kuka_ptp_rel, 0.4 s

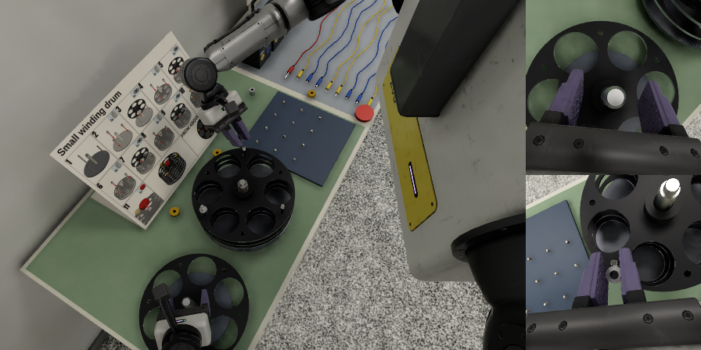R joints 15 47 -44 101 86 -89 76, 311 -240 180, -49 45 -74, 68 73 0, 17. L joints 6 27 -32 91 67 -57 114, 407 127 109, 13 -70 -70, -98 -18 0, 63. Torso joints 563. Base. Camera 243 225 880, 1 -46 -89, -100 -1 -1

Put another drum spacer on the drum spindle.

R: PTP_REL {A1 -1.23, A2 -0.93, A3 -0.86, A4 -1.06, A5 -1.54, A6 1.57, A7 -0.88}
R: GRIP(0.0)
